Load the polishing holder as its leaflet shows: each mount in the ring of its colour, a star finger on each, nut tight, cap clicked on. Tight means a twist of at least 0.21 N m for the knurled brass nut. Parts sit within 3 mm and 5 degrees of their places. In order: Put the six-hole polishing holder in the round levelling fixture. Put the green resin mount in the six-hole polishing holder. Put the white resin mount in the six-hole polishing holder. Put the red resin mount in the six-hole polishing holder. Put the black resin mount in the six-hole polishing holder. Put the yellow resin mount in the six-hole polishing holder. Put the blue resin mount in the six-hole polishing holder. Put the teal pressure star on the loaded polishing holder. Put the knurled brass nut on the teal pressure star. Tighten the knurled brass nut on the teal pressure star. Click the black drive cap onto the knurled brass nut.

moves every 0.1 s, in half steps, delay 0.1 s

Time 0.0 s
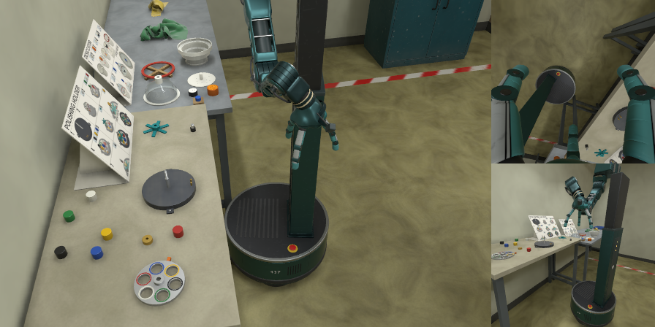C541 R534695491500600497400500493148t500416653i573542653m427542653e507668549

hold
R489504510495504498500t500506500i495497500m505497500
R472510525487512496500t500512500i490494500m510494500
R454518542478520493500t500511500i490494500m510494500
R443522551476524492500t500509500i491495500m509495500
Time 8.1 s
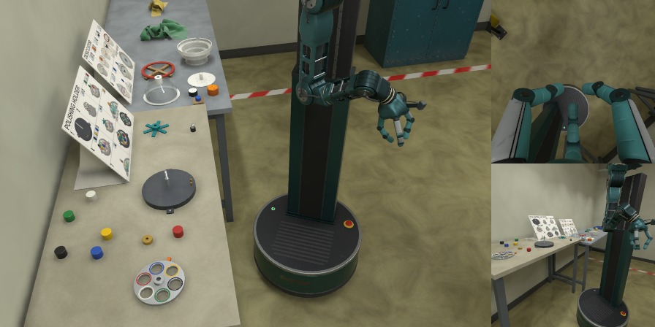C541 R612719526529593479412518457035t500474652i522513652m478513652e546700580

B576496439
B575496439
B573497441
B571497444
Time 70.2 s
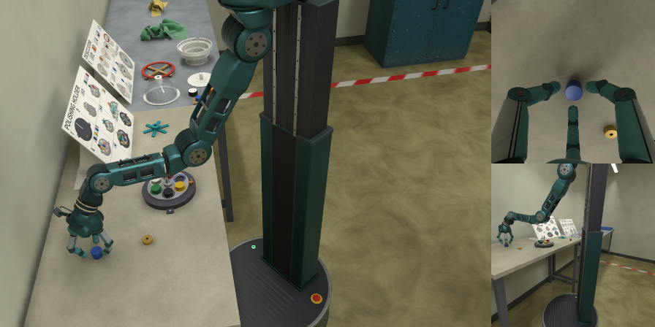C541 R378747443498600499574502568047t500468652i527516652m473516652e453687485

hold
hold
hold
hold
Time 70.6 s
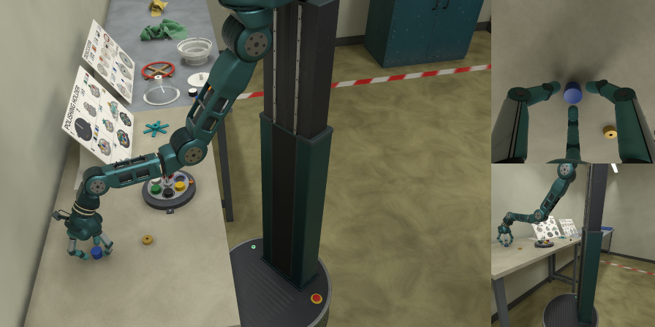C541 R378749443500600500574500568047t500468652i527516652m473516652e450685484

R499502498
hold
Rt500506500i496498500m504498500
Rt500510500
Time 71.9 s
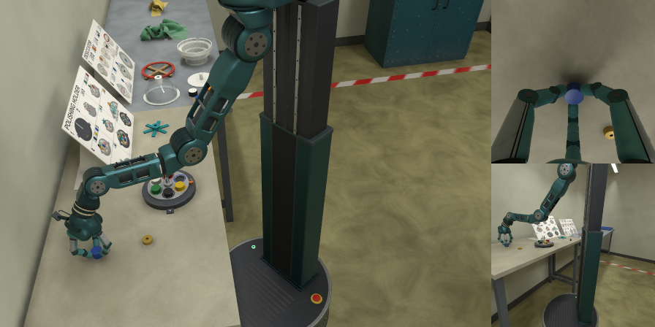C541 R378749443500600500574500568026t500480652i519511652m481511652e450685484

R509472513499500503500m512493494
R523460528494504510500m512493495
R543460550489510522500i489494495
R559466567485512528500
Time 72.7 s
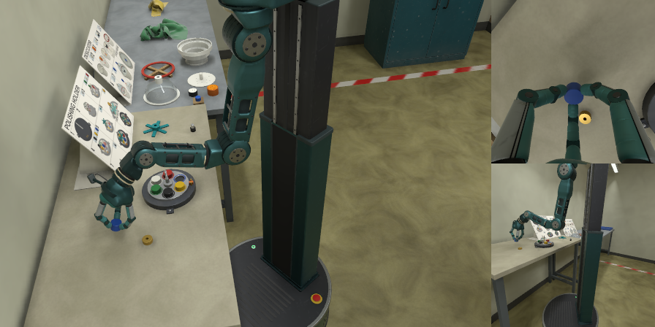C541 R393736462472595488577529557027t500480652i519511652m481511652e480699499

R574464579495516512500t500507497i490495496m510495495
R574464579501516502500i491495496
R572464580503518496500m509495496
R571466583504518494500
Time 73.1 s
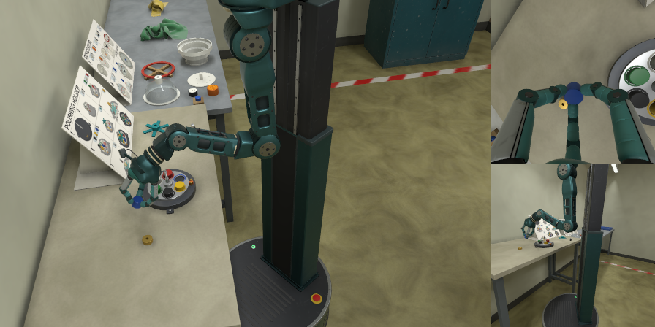C541 R410728480464593489581537546027t500479652i519511652m481511652e507699508

R570468585504518491500i490495496m510495496
R564474586507516483500
R556482588509516473500
R547496593510516466500
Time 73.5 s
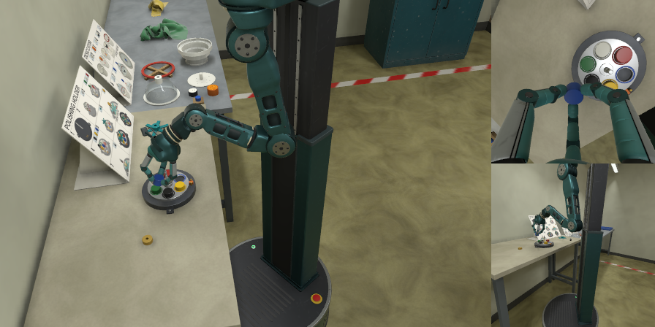C541 R423722498473596496589526537027t500479652i519511652m481511652e515698504

R538512600506518463500
R525536593502516465500
R513566574501514470500
R507578548501508479500
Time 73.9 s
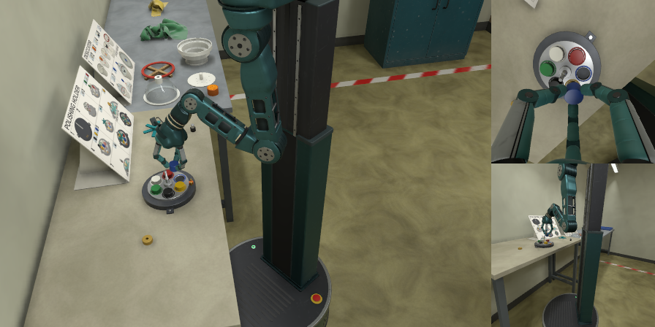C541 R429727514493600500596506528027t500479652i519511652m481511652e508699501

R505570522
R503548505501502497500
hold
hold
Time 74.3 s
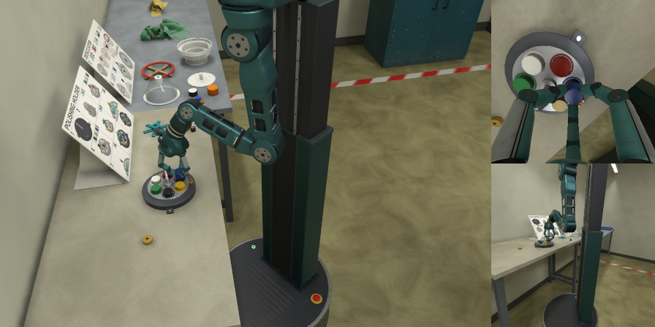C541 R430740518500600500597500525027t500479652i519511652m481511652e506699500

hold
Ri491496496m510495496
R500500500
hold
R497506499i490496496m510495496
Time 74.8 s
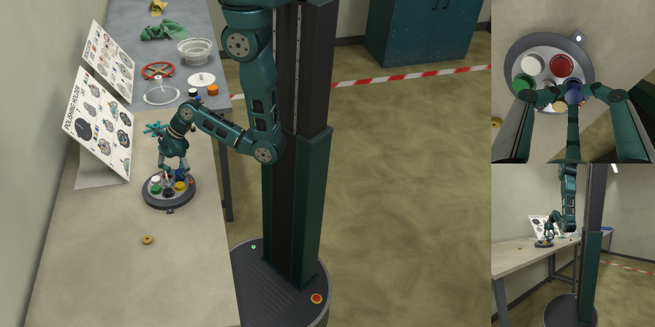C541 R430740518500600500597500525027t500479652i519511652m481511652e507699500

R497510499
R497510499
R500508500
R500508500i490496496m510495496
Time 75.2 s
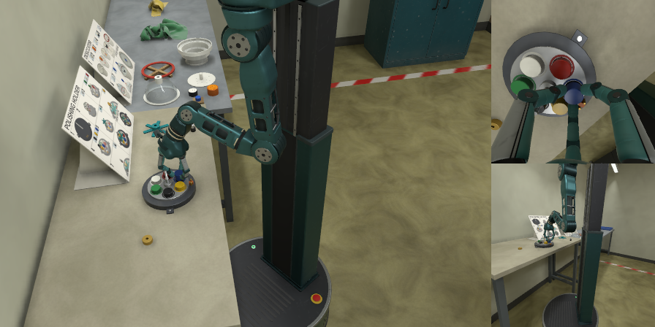C541 R430741518500600500597500525027t500479652i519511652m481511652e507699500

R500510500i490496496m510495496
R500512500i490496496m510495496
R500512500i490496496m510495496
R500508500i491496496m510495496
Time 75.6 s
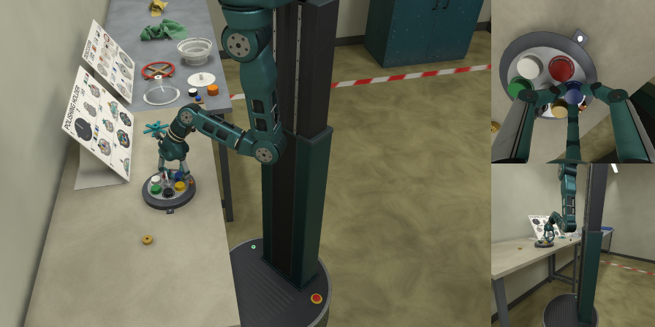C541 R430743518500600500597500525027t500479652i519511652m481511652e507699500

Ri491496496m510495496
Ri490496496m510495496
Ri490496496m510495495
R500502500t500505498i492497497m508496497
Rt500502499i497499499m503499499
Rt500499500i501500500m499500500
Rt500499500i501501500m499501500
Rt500498500i502501500m498501500
Rt500498500i502501500m498501500
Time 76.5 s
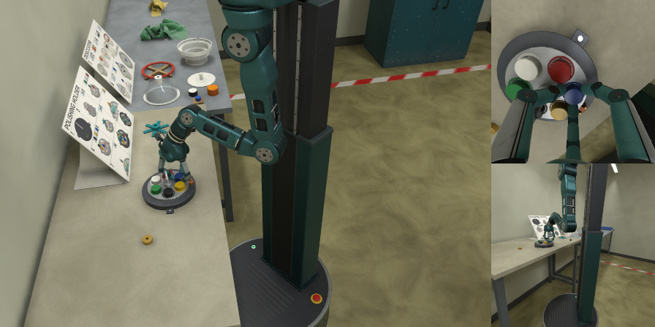C541 R430744518500600500597500525030t500478652i521512652m479512652e507699500

Rt500496500i504502500m496502500
Rt500495500i502501500m497502500
Rm498501500
Rt500498500
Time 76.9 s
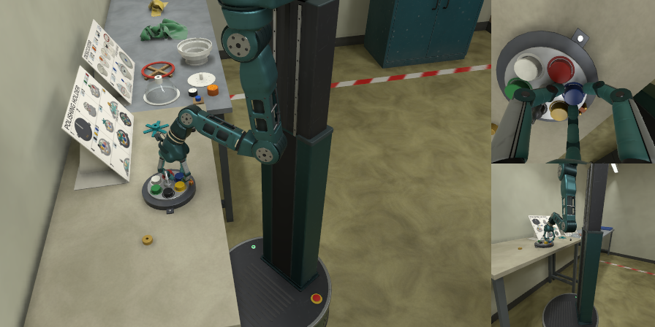C541 R430744518500600500597500525037t500474652i524514652m476514652e507699500

R500496500
R497480504
R495464512501500502500
R483464542504504512500i501500500
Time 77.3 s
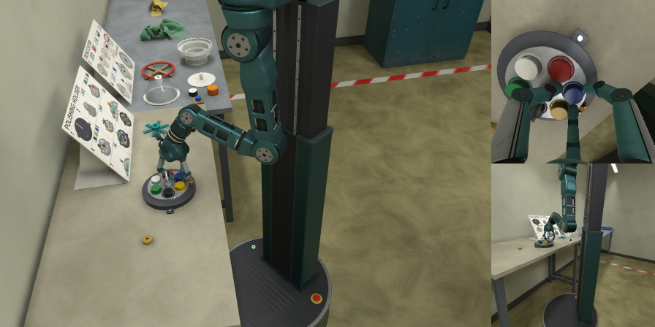C541 R430743518500600500597500525039t500472652i524514652m476514652e507699500

R472476573507506523500t500499500
R463492591513508529500
R461502594515510530500m499500500
R461508594518510531500
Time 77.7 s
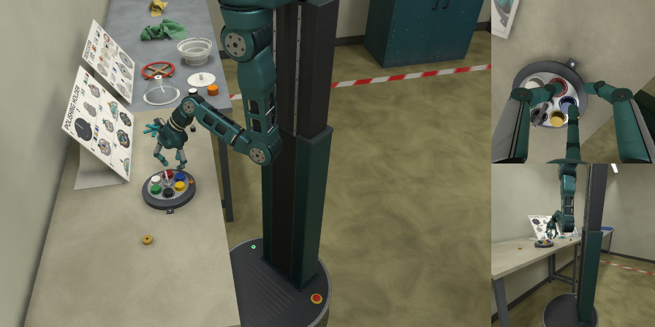C541 R423738533484599506597514521040t500472652i524514652m476514652e502700499

R462508593519510528500i501500500
R461510594517510520500
R457508596513512512500
R453508598508512507500
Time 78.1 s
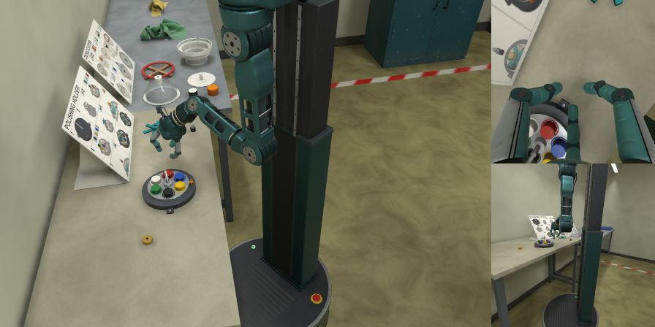C541 R415739551469593517594528517041t500471652i525514652m475514652e498700500

R453506598505510504500
R454506600500510504500
R454502600496508505500
R454502600487508505500
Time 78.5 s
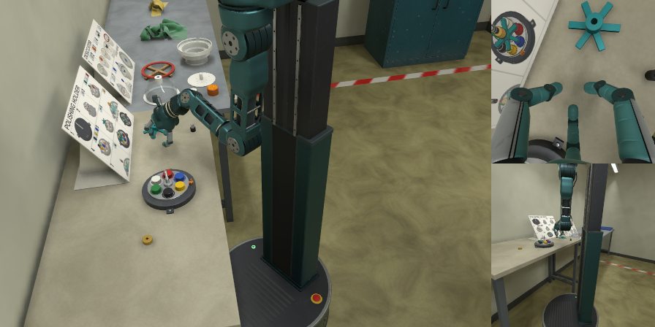C541 R404741573467592522594532510041t500471652i525514652m475514652e483699516

R454500600479506506500
R455500597476506506500
R457500592476504506500
R466502574479502504500
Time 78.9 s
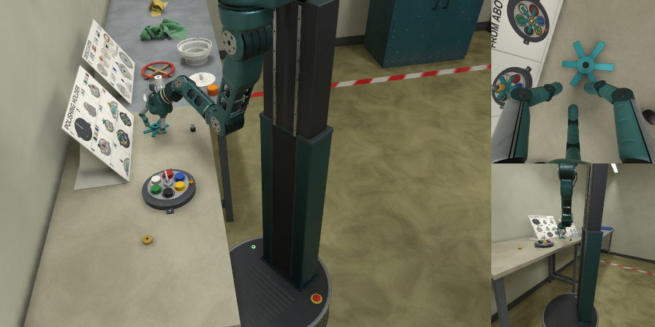C541 R394741593464593510593536501041t500471652i525514652m475514652e469690538

R477502552484502504500
R490502525
hold
hold
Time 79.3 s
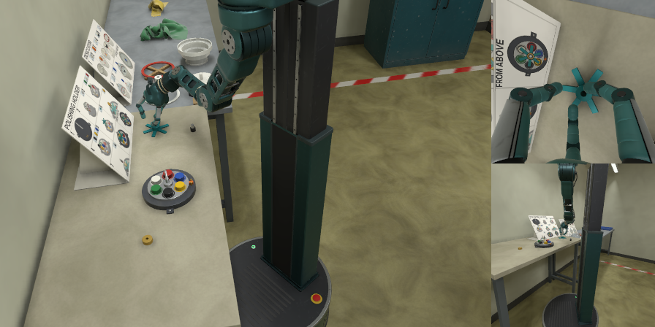C541 R390741602463593501593537497041t500471652i525514652m475514652e465683547

hold
hold
hold
R500510500t500494500i505503500m495503500
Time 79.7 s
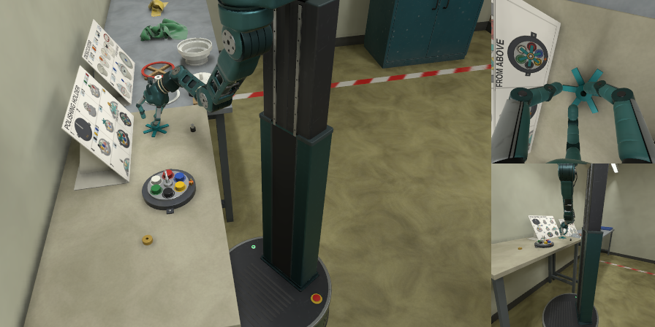C541 R390741602463593502593538497041t500471652i525514652m475514652e465684547

R499518498
R499526498
R499528498
R500526500
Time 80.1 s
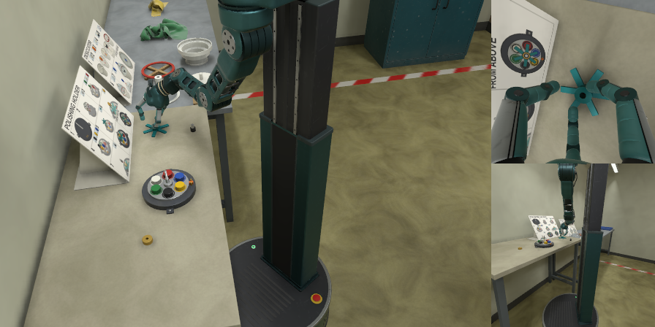C541 R390745602463593502593537497052t500466652i529517652m471517652e464683548

R500520500
R500510500
R500504500
hold
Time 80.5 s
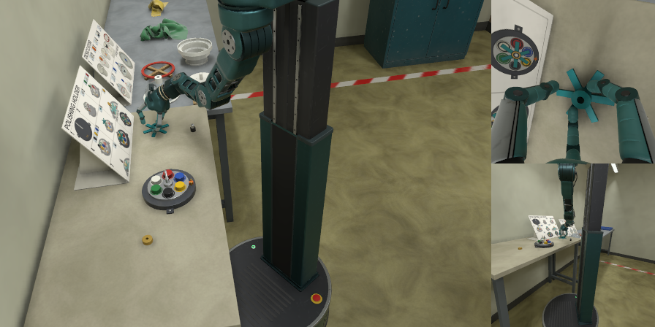C541 R390749602462593502593538497052t500466652i530517652m470517652e463682549

Rm499500501
Rt500502501i498499501m501499501
Rt500507501i497498501m506496501
Rt500504500i496498500m504498500
Rt500506500i495497500m504497500
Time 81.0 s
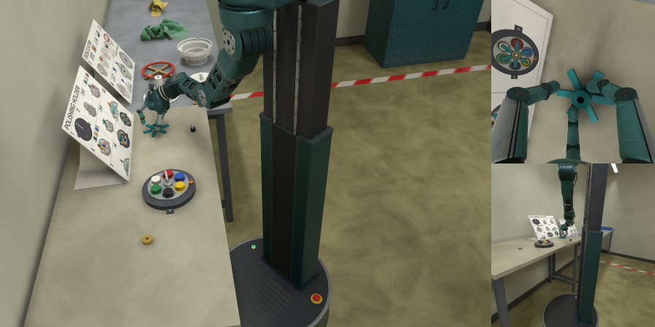C541 R390749602463593502593537497046t500469653i528516653m473516653e463682549

Rt500504500i495497500m504498500
Rt500502500i498499500m501499500
Rt500507497i492495496m509495496
Rt500513494i483490492m518490492
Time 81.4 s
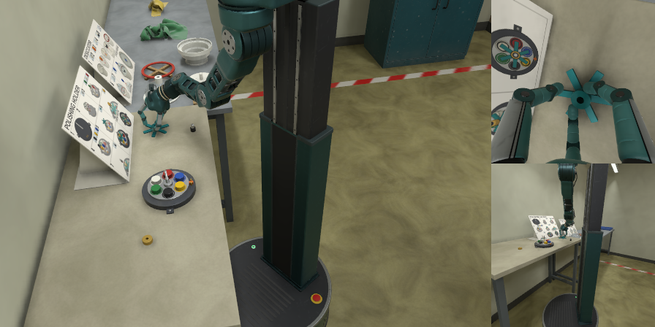C541 R390749602463593502593537497038t500474653i524514653m476514653e463682549

R499498498t500515493i480488489m521488489
R502482490i481489490m520489490
R508466476502500499500t500503499i482490491m518490491
R515460450511500499500t500487506i499500501m500500501
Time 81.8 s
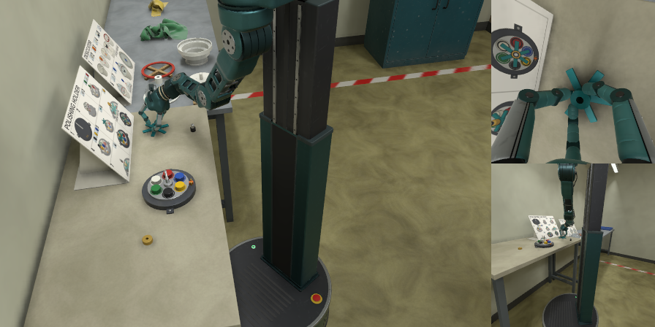C541 R390747601463593502593537497025t500489646i522513651m478513651e465685545

R520464429519500497500t500486507
R524468411523498497500i499499501m500500501
R528466400525498496500m502499500
R531466394521496496500i497498500
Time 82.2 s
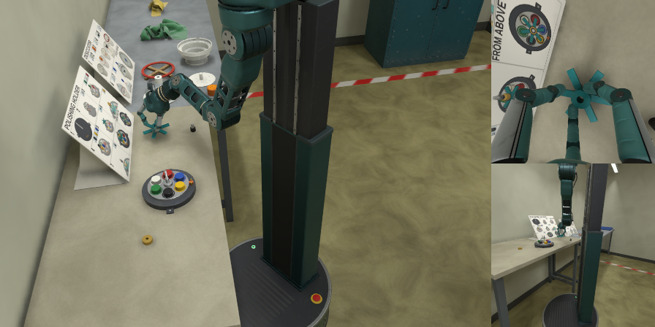C541 R394741589464593512593536501036t500476652i524514653m476514653e473694531

R531466394516496496500i496498500
R531468394509494495500i499499500
R531468394501492497500
R531468394495492498500
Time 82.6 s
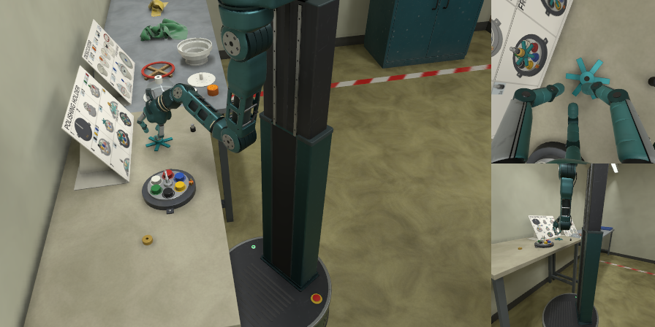C541 R401734567466591522594533508033t500475653i521512653m478513653e485700512

R531468394491492500500
R530470397488490499500
R530470397482488500500
R530470397479488502500
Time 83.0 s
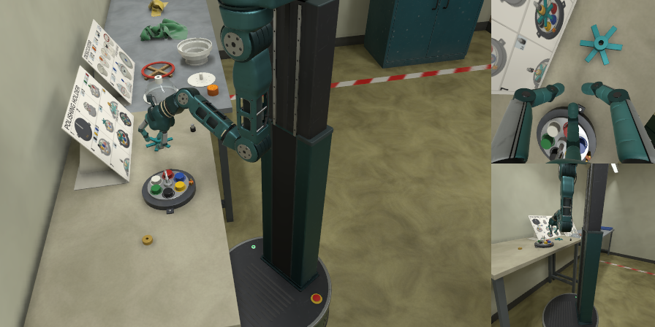C541 R409726543465593515594533513033t500475653i521512653m478513653e498700502

R532472396477488503500
R532476396479488502500
R530482397483488502500
R525494413487492502500
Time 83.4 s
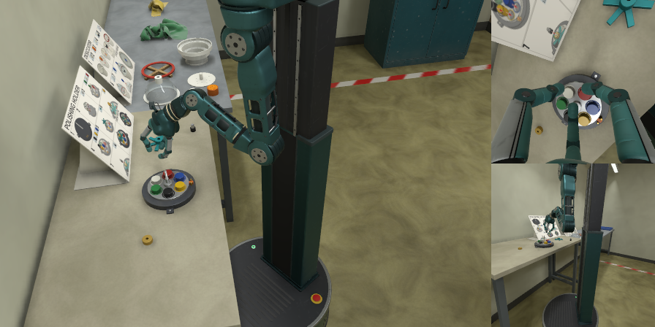C541 R415721521463593498592536515033t500475653i521512653m478513653e509699498

R517514444
R507520474497498499500
R502514490
hold
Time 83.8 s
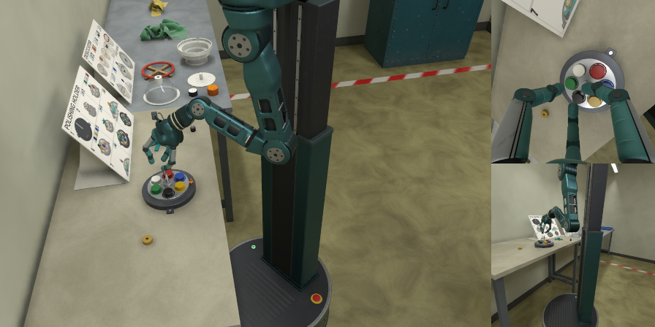C541 R419723511463593494591537516033t500475653i521512653m478513653e515697498

hold
hold
R494504519500502500500t500495500i505503500m496502500
R488508542502504499500t500490500i509505500m492505500
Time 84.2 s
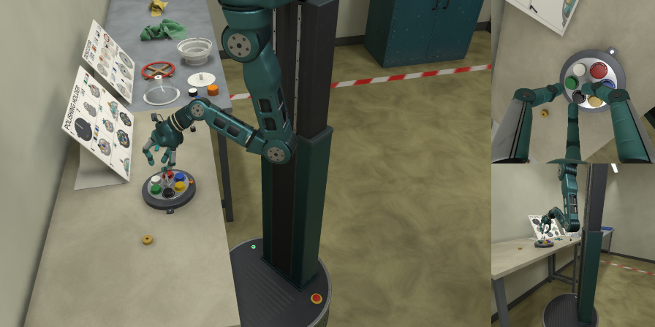C541 R419723511463593494591537516033t500475653i521512653m478513653e515697497

R480514566506508499500
R475518583513510498500t500495500
R469522594517512498500
R470522599520514499500
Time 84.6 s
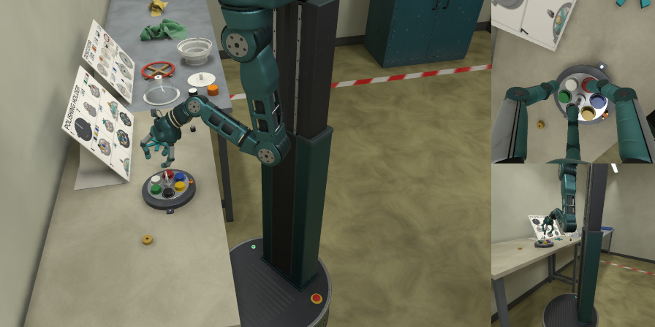C541 R414726525464593501593536513052t500465653i530517653m471517653e505699498

R471522598520514499500
R471522598517514498500
R471524598509512500500
R470524600501510502500
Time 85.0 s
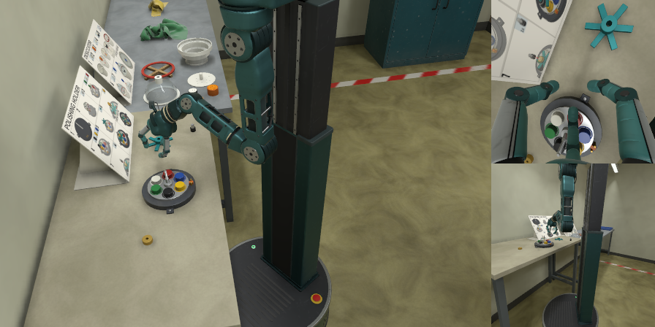C541 R408731546466593515594533508053t500465653i530517653m470517653e495700503

R471524602493508504500
R471524602488508504500
R474524599484508504500
R476524589482506505500
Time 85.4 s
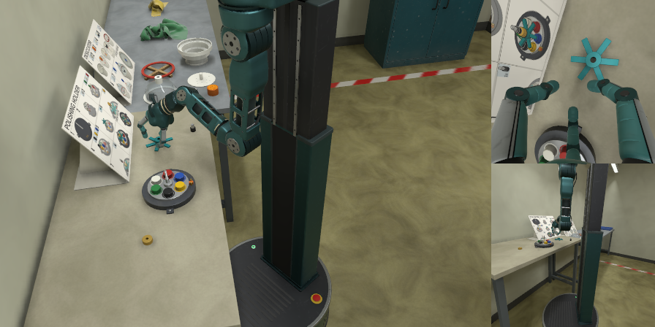C541 R402736564465593512594535502053t500465653i530517653m470517653e486700512

R482526570484504504500
R488524547488502504500
R493514522
hold
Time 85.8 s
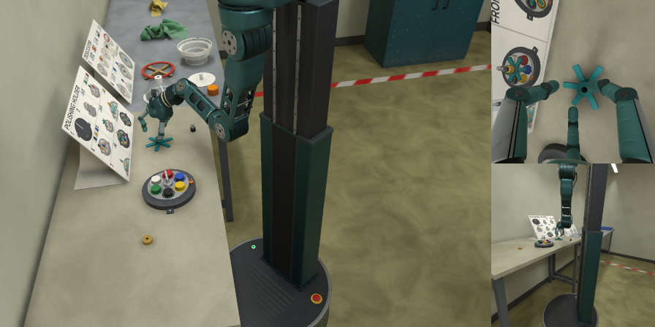C541 R398741578463593502593537495053t500465653i530517653m470517653e477696525

hold
R501500497
hold
hold
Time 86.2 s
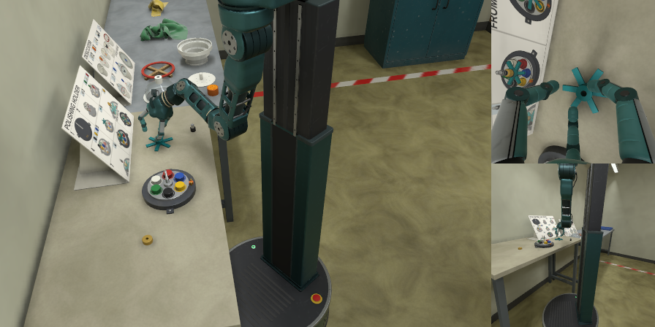C541 R397741579462593502592538494053t500465653i530517653m470517653e477696525

R500508500
R500518500
R500526500
R500530500
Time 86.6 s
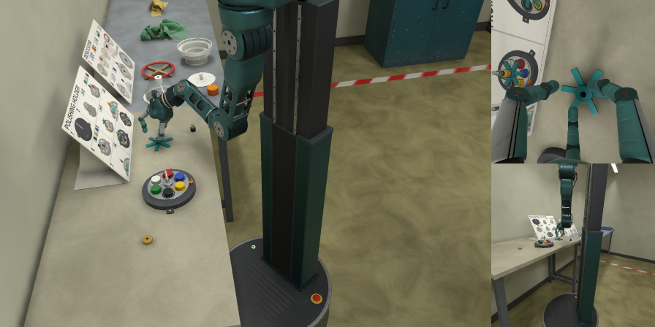C541 R397744579462593502592538495053t500465653i530517653m470517653e477696525

R500526500
R500520500
R500510500
hold
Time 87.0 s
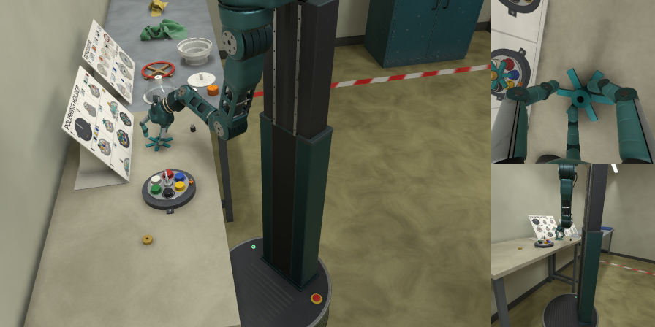C541 R397748579462593502592538494052t500465653i530517653m470517653e477696526

hold
Rt500506500i495497500m505497500
hold
Rt500506500
Rt500506500i495497500m505497500
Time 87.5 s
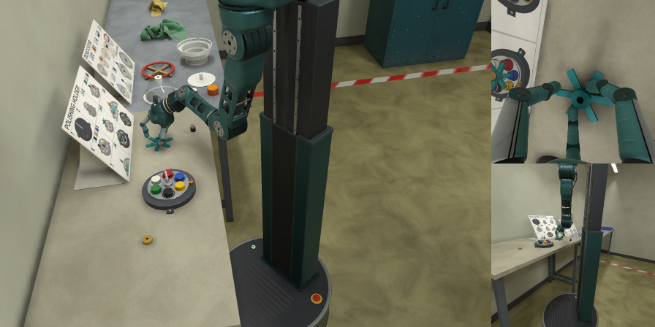C541 R397749579462593502592538494043t500470653i526515653m474515653e477696526

R500502500t500504499i495497499m505497499
Rt500513495i483490493m517490493
Rt500520490i473484484m527484484
hold
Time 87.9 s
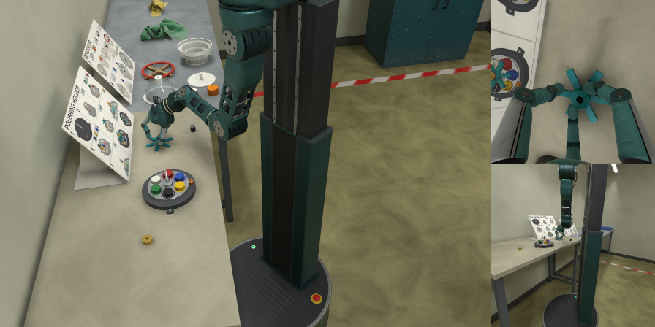C541 R398749579462593502592538494031t500480650i522513652m478513652e477696526

R499492494t500506497i478487488m522487488
R502476481t500484508i499500501m501499501
R509464455506500499500
R516462422516498496500
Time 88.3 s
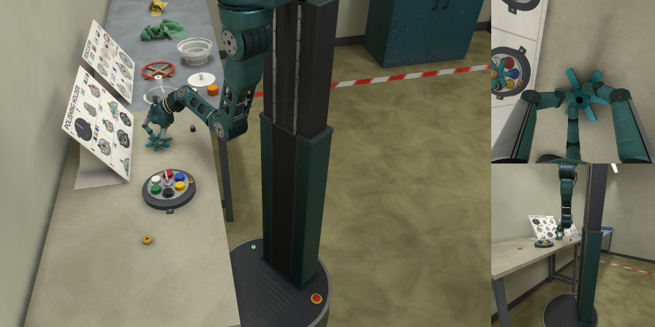C541 R397747578462593502592538494025t500489646i522513652m478513652e478697524

R522464399521494496500
R526460392521492496500i496498499m504498499
R527454394514492497500
R529450398510490497500i495497498m505497498
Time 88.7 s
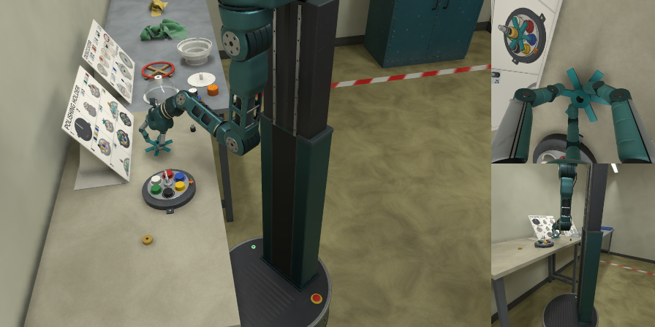C541 R402739560464592513593536502036t500476652i524514654m476514654e488700509

R530448400501488497500
R530448401490488498500i494497498
R530450401482486500500m506497498
R532452400479484502500
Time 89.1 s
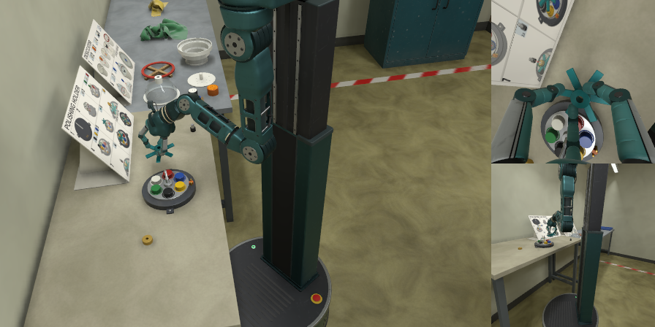C541 R408729539465593513593534510035t500476652i523513653m477513653e500700501

R534458400480484501500i494496497
R536470399483486502500i493496497m507496497
R529490416487490502500
R519514445493494499500
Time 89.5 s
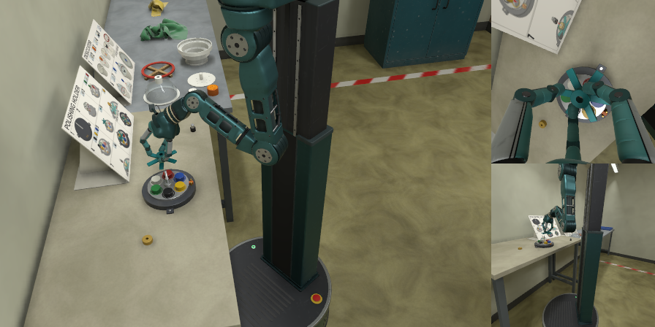C541 R416720518463593498592537515035t500476652i523513653m477513653e509699498

R509522473497496499500i493496497m508496497
Ri492496497
hold
R500500500i492495497m509495496
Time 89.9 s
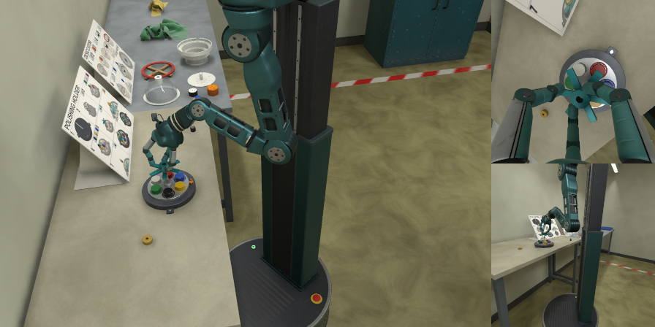C541 R419723510463593494591537517035t500476652i523513653m477513653e515697498

hold
Ri491495497
Rm509495496
R500502500i490494496m510495496
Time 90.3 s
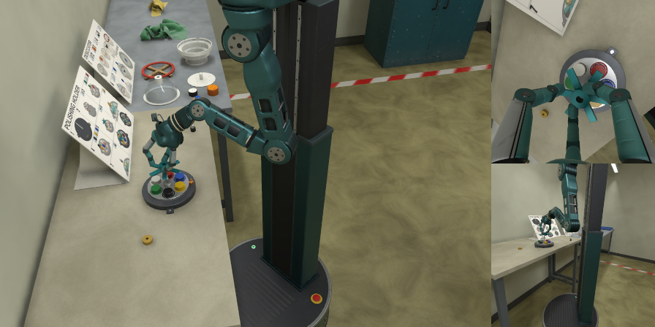C541 R419723510463593494591537516035t500476652i523513653m477513653e515697498

R498504501498498501500
R500512500498496501500
R500520500i489494496m510494496
R502530499
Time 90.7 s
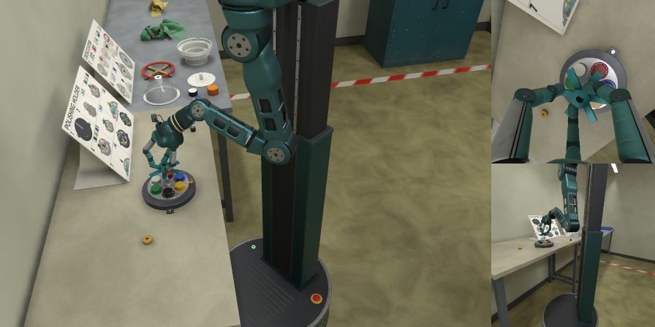C541 R418724511463593492591538517035t500476652i523513653m478513653e515697497

R500536500i489493495
R500534500i488493495m511494496
R500526500
R500520500
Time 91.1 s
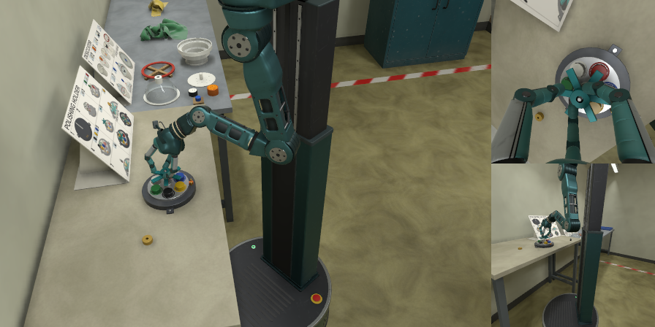C541 R419731510463593492591538518034t500476652i523513653m478513653e517697496

R500518500i488493495
R500518500m512493495
R500522500i487493495
R500518500
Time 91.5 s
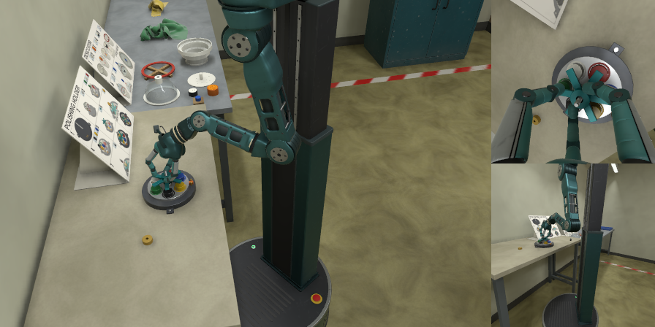C541 R418735510463593492591538518034t500476652i523513653m477513653e518696496

R502510499i487492494m513493495
hold
hold
Rm513492494
